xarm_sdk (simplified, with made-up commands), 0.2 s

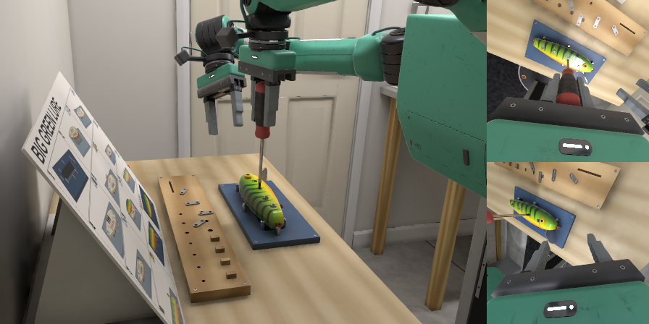R 513 -240 111, 0 49 -87, 50 -75 -43, 70. L 486 -61 175, 0 0 -100, 28 -96 1, 29. Base. Camera 747 725 387, -26 -90 -34, -96 27 3
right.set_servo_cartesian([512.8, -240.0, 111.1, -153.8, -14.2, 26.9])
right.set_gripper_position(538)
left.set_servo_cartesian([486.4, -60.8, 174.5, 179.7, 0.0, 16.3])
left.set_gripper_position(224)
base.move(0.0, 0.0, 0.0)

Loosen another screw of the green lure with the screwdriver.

right.set_servo_cartesian([513.0, -240.2, 111.3, -153.7, -14.2, 26.8])
left.set_servo_cartesian([486.3, -60.5, 172.4, 180.2, 0.3, 46.3])
left.set_gripper_position(144)
